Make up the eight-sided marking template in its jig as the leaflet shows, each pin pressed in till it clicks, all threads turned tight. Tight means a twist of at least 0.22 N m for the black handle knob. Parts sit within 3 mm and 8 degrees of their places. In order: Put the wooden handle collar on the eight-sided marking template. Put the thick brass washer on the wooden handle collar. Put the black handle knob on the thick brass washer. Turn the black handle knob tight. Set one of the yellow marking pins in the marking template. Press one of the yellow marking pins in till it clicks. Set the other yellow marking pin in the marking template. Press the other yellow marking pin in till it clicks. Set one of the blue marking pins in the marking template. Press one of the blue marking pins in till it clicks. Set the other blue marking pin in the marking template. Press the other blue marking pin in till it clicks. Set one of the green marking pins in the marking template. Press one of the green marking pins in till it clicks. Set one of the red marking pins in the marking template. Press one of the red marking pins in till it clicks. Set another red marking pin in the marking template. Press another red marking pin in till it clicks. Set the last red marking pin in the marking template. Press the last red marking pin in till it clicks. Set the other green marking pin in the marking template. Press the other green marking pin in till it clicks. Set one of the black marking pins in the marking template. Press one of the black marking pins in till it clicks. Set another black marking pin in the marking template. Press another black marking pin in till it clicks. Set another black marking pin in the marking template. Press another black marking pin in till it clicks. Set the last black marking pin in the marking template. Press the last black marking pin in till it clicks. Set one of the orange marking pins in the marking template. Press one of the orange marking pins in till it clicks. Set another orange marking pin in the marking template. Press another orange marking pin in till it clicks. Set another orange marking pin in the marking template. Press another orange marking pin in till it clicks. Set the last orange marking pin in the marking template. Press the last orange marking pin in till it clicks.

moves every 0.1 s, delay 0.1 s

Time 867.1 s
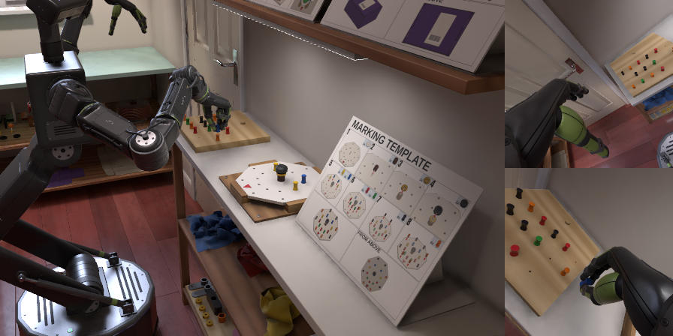C525 R474650644506600505578492563004t515537624i524557626m506556625r490541557l479541552e432634559 L388587720500600501408500462096t515512623i521394624m504394625r487393622l472396602e331571771

R538498462500513499500r499501499e491492487
R538499461499513500500r500501499e494492491
R538498462499513500500
R537499462500513499500
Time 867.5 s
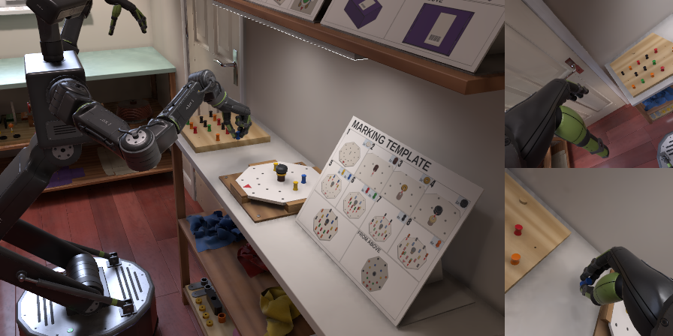C525 R490649627507600504588492547003t515538624i524556626m506556625r490542556l478542551e428631554 L388587720500600501408500462096t515512623i521394624m504394625r487393622l472396602e331571771

R537498462500512499500
R538498462500512499500
R538498463499511499500
R538499463499510500500
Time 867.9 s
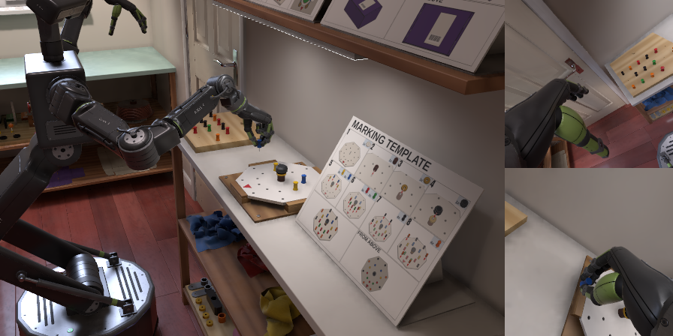C525 R507649610508600503595492530003t515538624i524556626m506556625r490542556l478542551e428630553 L388587719500600501408500462096t515512623i521394624m504394625r487393622l472396602e331571771

R537500463500509500500
R534501466500508499500
R529504471499506499500
R519507482499503499500
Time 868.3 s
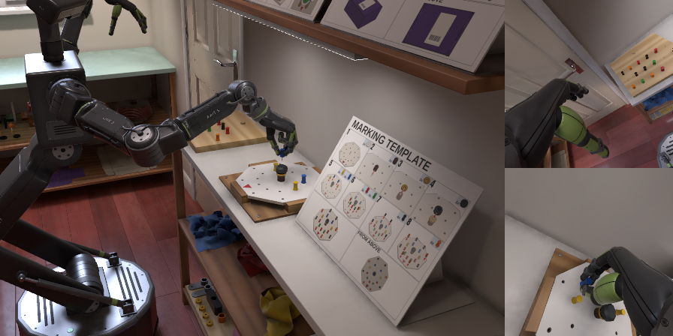C525 R523650594507600502598493517003t515538624i524556626m506556625r490542556l478542551e432630558 L388587719500600501408500462096t515512623i521394624m504394625r487393622l472396602e331571771

R509509491
R502505497500501499500
R500500500
hold
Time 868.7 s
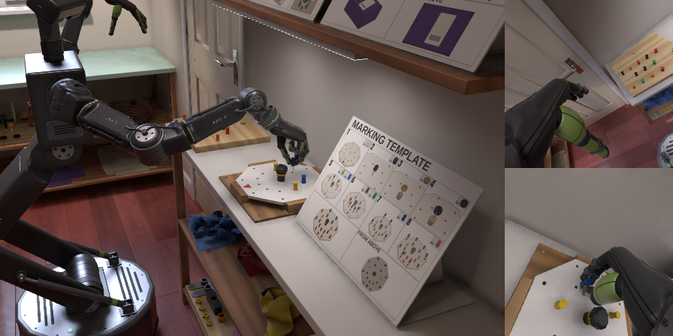C525 R529654588508600501599492514003t515538624i524556625m506556625r490542556l478542551e433631560 L388587719500600501408500462096t515512623i521394624m504394625r487393622l472396602e331571771

hold
hold
hold
R498498501
R497498501
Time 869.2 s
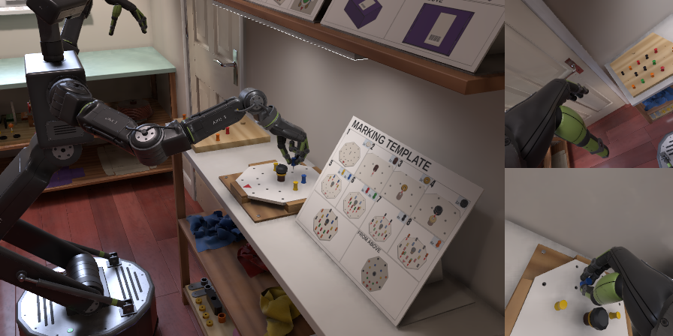C525 R529654588508600501599492514003t515538624i524556625m506556625r490542556l478542551e433631560 L388587719500600501408500462096t515512623i521394624m504394625r487393622l472396602e331571771

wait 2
R499498501
hold
R499500501t502517493i498490496m500492496r500501500
R499503501t502518493i498489496m500491496
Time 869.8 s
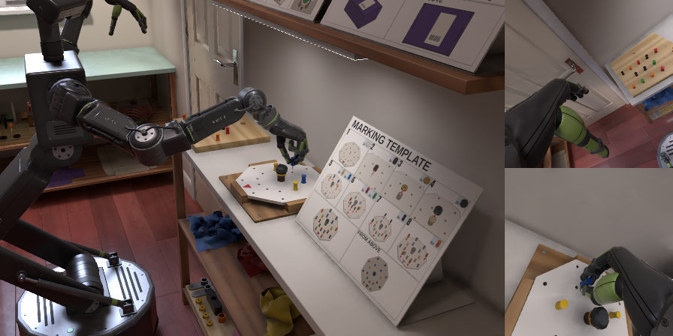C525 R529653588508600501599492514003t515538624i524556625m506556625r490542556l478542551e433631560 L388587719500600501408500462096t515512623i521394624m504394625r487393622l472396602e331571771

R498506502
R498506501
R499506500
R499507500
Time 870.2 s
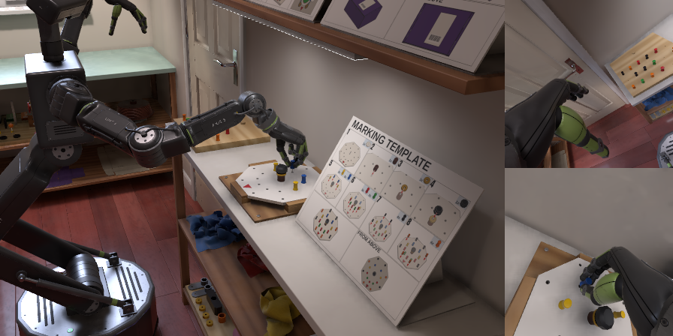C525 R529656589508600501599492514003t515538624i524556625m506556625r490543556l478542551e433632560 L388587719500600501408500462096t515512623i521394624m504394625r487393622l472396602e331571771

R498509500
R498510499
R499509500
hold
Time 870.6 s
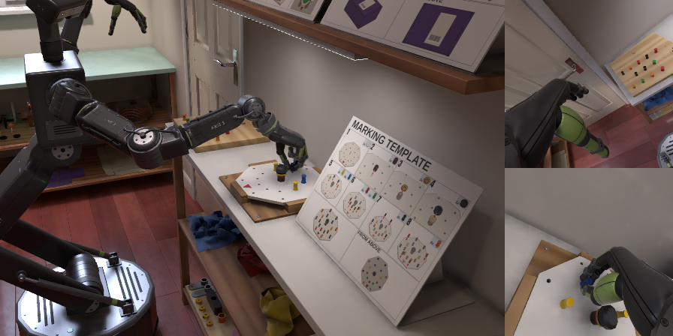C525 R529658589509600501599491513002t514538624i524556625m506556625r490543556l478542551e432633559 L388587720500600501408500462096t515512623i521394624m504394625r487393622l472396602e331571771

hold
hold
R499503500t502509497i499495498m500495498
R499500500t501500500i500500501m500499500e500496499
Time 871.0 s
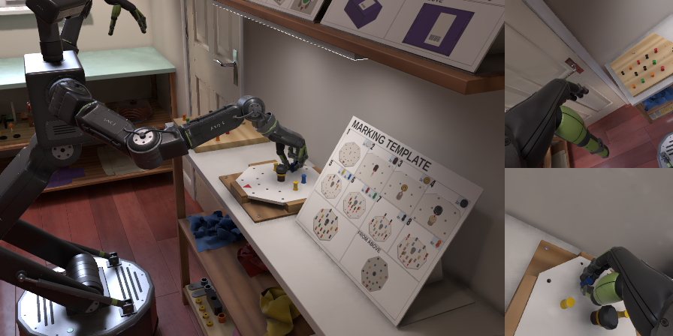C525 R528658589509600501599490513002t514538624i524556625m506556625r490543556l478542551e432633559 L387587720500600501408500462096t515512623i521394624m504394625r487393622l472396602e331571771

R499498501t500498500i500502500m500502500
R499495501t500496500i500504500m500504500
R501486500t500496500i500505499m500505500
R503477500
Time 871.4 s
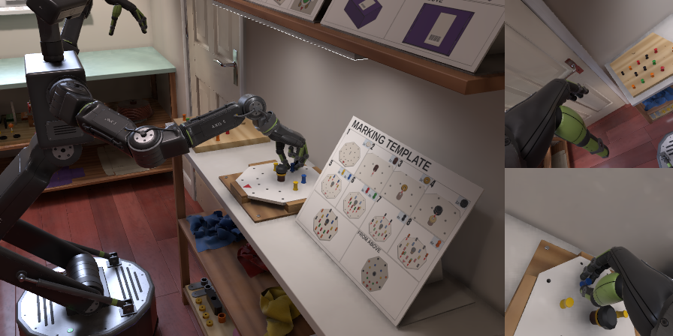C525 R529657589508600501599492513009t514535624i525559626m506559625r490543556l478542551e432632559 L388587719500600501408500462096t515512623i521394624m504394625r487393622l472396602e331571771

R502481500i500502500
Ri500502500r500499502l500499501
R499498500t500499500i499501500r500500504l501497503
Rr500499504l501498505
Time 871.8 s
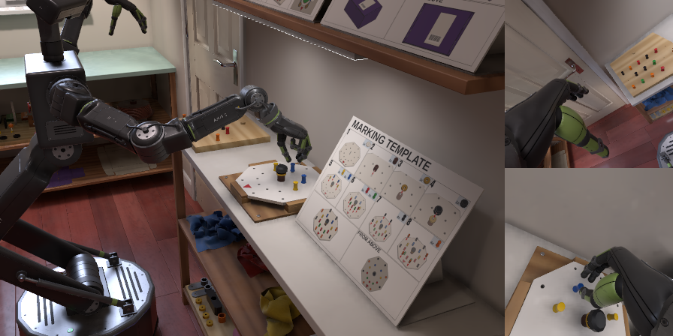C525 R530652588508600501599492514014t514533624i525562625m506562625r490542557l478541551e434629561 L388587720500600501408500462096t515512623i521394624m504394625r487393622l472396602e331571771

Rt501504500i499495500m500495500r500498508l501499508
Rl500500506
R498499500i500495500m500495500
R499500500t500504500i500495500m500495500
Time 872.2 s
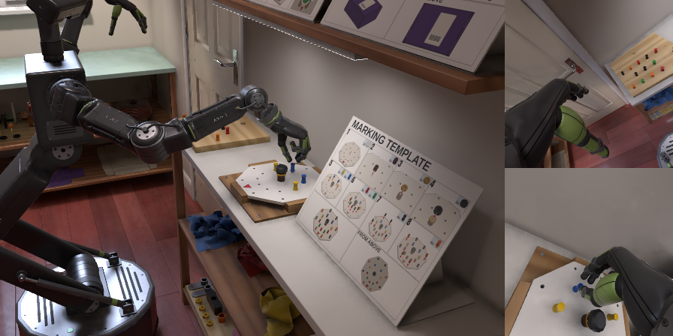C525 R530652588508600501599492514007t515536624i524558625m506558626r490540565l479539559e434629561 L388587719500600501408500462096t515512623i521394624m504394625r487393622l472396602e331571771

Ri500495500m500495500
R499501501t500503500i500495500m500495500
R498504501t500504501i500495500m500496500
R498508500i500497500
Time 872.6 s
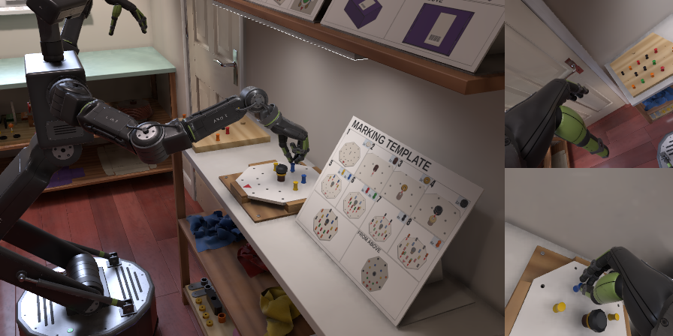C525 R530653588508600501599492514000t515539624i524553626m506552626r490540566l479539559e434630561 L388587719500600501408500462096t515512623i521394624m504394625r487393622l472396602e331571771

R499510499t500502500
R499517499t500503498i499497498m500497498r500500499l500500499
R500522498i499497499r500500498l500500498
R501520499t500503499m500496498
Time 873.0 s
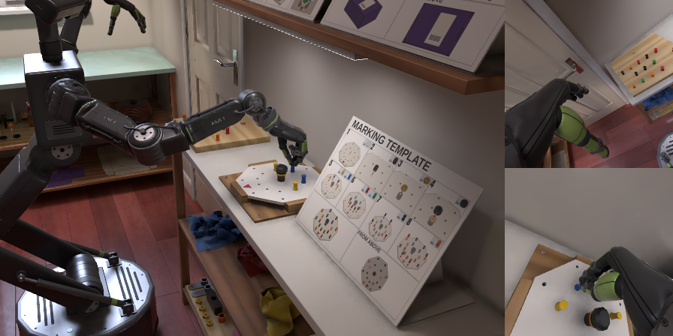C525 R529655588509600502599490513000t515543624i524551626m506552626r490540565l478539559e433631560 L387587720500600501408500462096t515512623i521394624m504394625r487393622l472396602e331571771

R501517499i499496499m500495498r500500497l501500498
R502517499
Rr500501498l501501498
R502515500
R502504500t500498500i499500500m500499499l500501500
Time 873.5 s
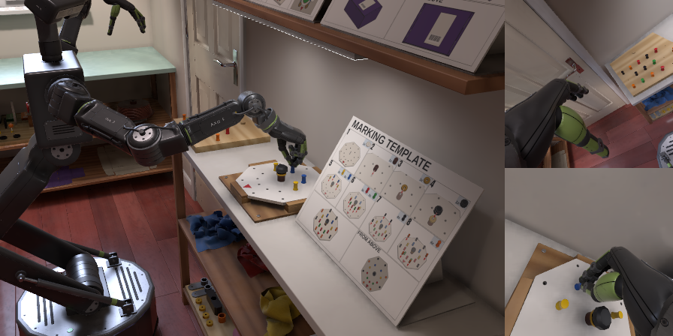C525 R529655588510599502599490513000t516543624i524551626m507552626r490541562l479540556e433631560 L387587720500600501408500462096t515512623i521394624m504394625r487393622l472396602e331571771

R501492503t499491501i500509501m500507500r500500502l500500502
R495485509499499501500t499486501i501513500m500513499
R487482517500497499500i500513500
R476486529500495499500i500508499r500500502l500500502
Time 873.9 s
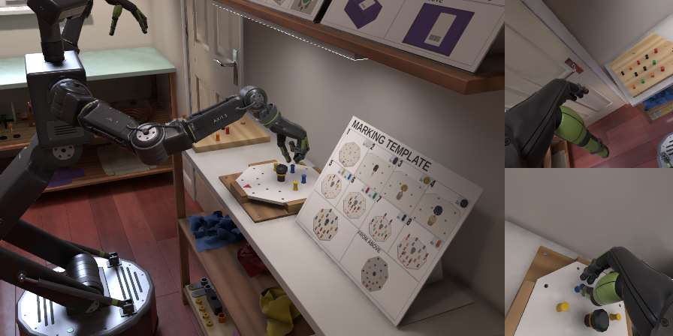C525 R528652591508600501599492515012t515533625i524560626m507560625r490541563l479540558e434630561 L388587719499600501408500462096t515512623i521394624m504394625r487393622l472396602e331571771

R469491539500493500500
R467496543500492500500l500499501
R466499544500491501500r500499501e497500496
R465500545501490501500
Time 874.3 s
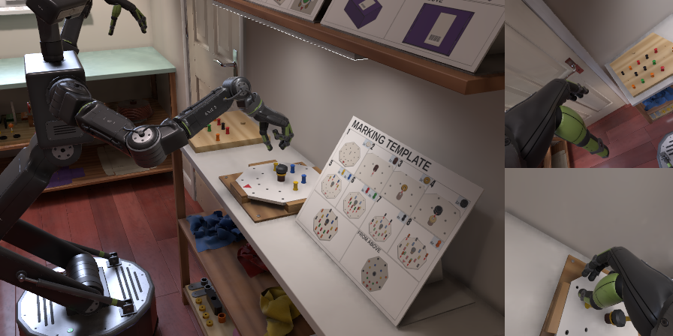C525 R516649607509600501596491525021t515529625i524565625m507565625r490541565l479540559e432631558 L388587720500600501408500462096t515512623i521394624m504394625r487393622l472396602e331571771

R465500545501489500500
R465501545500488500500
R466501545500488501500
R466500545500488501500
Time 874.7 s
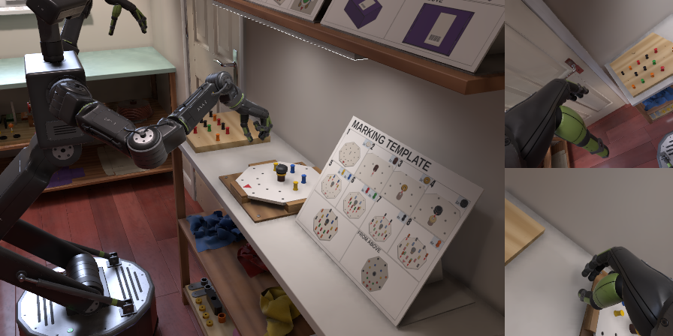C525 R501650626508600503591491541021t515529625i524565625m507565625r490540566l479539559e432632559 L388587720500600501408500462096t515512623i521394624m504394625r487393622l472396602e331571771

R466500545500487500500
R466500545500488500500
R466501545501488500500l500500501
R466500545501489500500
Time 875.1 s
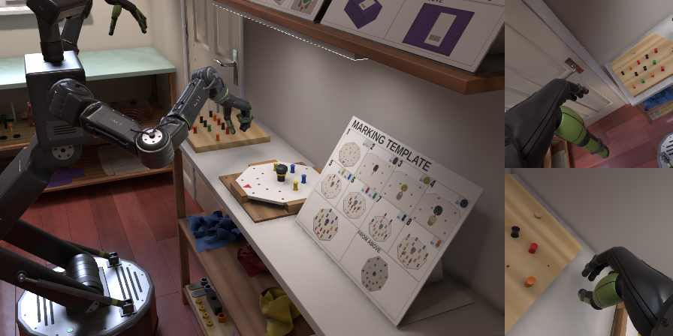C525 R487651646507600504582492556021t515529625i524565625m507565625r490540566l479539559e435635565 L388587720500600501408500462096t515512623i521394624m504394625r487393622l472396602e331571771

R466501544500489501500e512503525
R466501544500490500500
R466502543500491500500
R468504541500493500500
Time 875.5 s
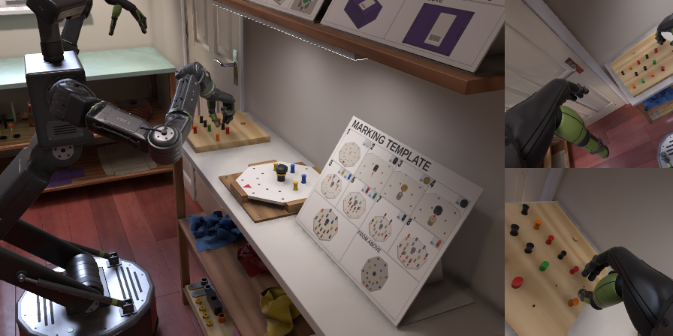C525 R472652665507600505573492568021t515529625i524565625m507565625r490540566l478539560e440637576 L388587720500600501408500462096t515512623i521394624m504394625r487393622l472396602e331571771

R472506536500494500500
R480509524
R489510513501498500500
R495507504
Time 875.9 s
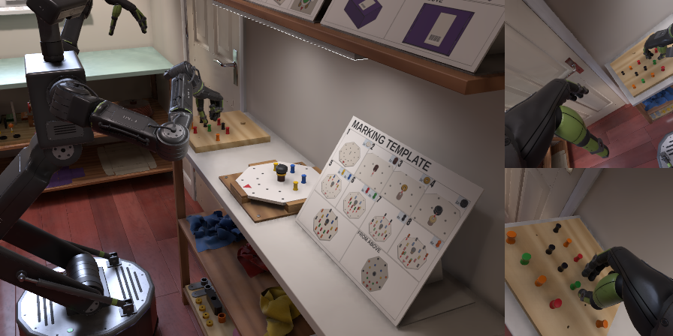C525 R462655678506600505568492573021t515529625i524565625m507565625r490540566l478539560e443640588 L388587720500600501408500462096t515512623i521394624m504394625r487393622l472396602e331571771

hold
hold
hold
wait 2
R500499499
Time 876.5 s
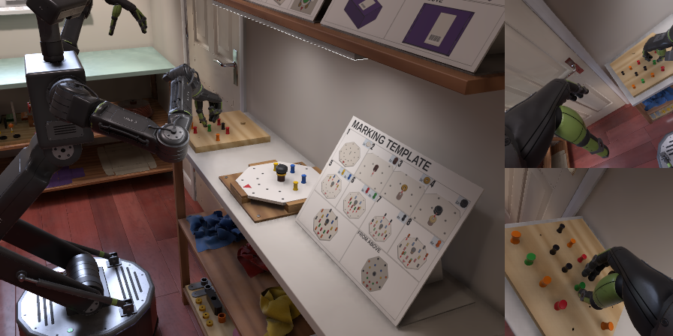C525 R462657679506600506567492574021t515529625i524565625m507565625r490540566l478539560e443641588 L388587720500600501408500462096t515512623i521394624m504394625r487393622l472396602e331571771

R500499498
hold
hold
hold
R499506500t500506500i500495500m500495500
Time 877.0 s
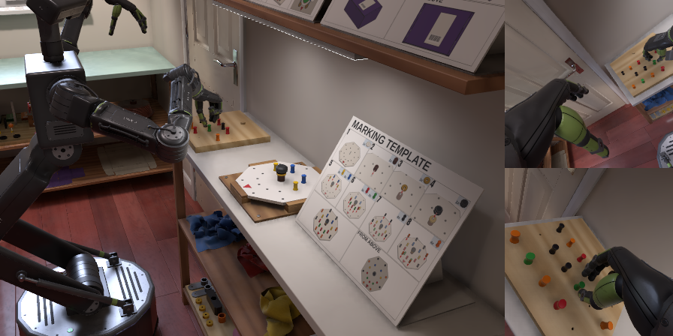C525 R462657679506600506567492574021t515529625i524565625m507565625r490540566l478539560e443641588 L388587720500600501408500462096t515512623i521394624m504394625r487393622l472396602e331571771

R499513500
R499513499t500506500i500495500m500495500
R499509499t500506500i500495500m500495500
R500504499t500506500i500495500m500495500
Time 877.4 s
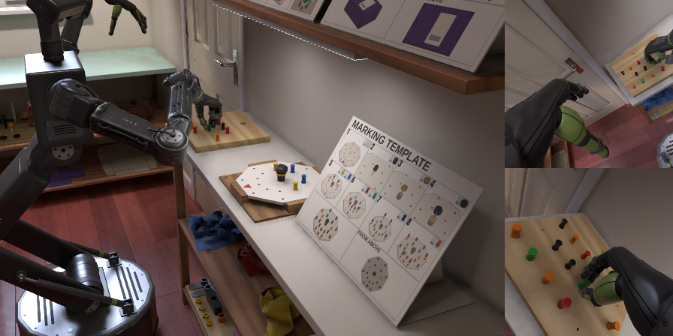C525 R462661679506600506567492574010t515535625i524560625m507560625r490540566l478539560e442644587 L388587720500600501408500462096t515512623i521394624m504394625r487393622l472396602e331571771

Rt500504500i500495500m500495500
R499500500t500503499i500499500m499499500
Rt501509497i499497499m499497498r500500499l501500499
Rt501514495i498495498m499495497r500500497l501500497
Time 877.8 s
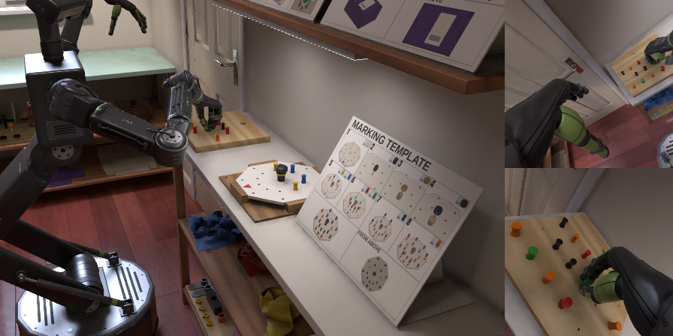C525 R462662679506600506567492574006t515536625i524557626m506557626r490540566l478539560e442644587 L388587720500600501408500462096t515512623i521394624m504394625r487393622l472396602e331571771

Rt502517494i498493497m500493496
R500498499r500500497l501500497
R500490499i499492497m500493497r500500497l501500497
R500480499
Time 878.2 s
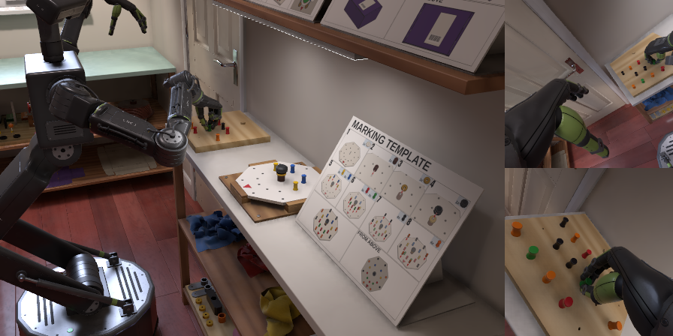C525 R462662679506600506567492574004t515538625i524557625m507557625r491540562l479539557e442644587 L388587720500600501408500462096t515512623i521394624m504394625r487393622l472396602e331571771

R501476497500501500500r500500497l500500498
R503478492m499492497r499500497l500500498
R508483479500503500500
R513488465500505500500r500501498l500501498
